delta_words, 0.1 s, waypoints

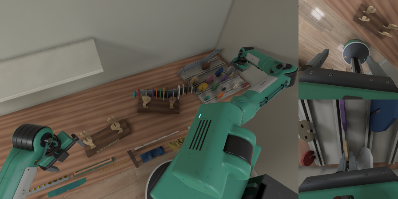R 641 939 854, 0 100 -1, -55 1 83, 5. L -335 614 149, 1 100 0, 62 0 78, 110. Base. Camera 994, -3 83 55, 100 4 0

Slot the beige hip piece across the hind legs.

R left 11 up 48 near 4 tipaway 0 close 5 L near 1 tipleft 1 B500500501
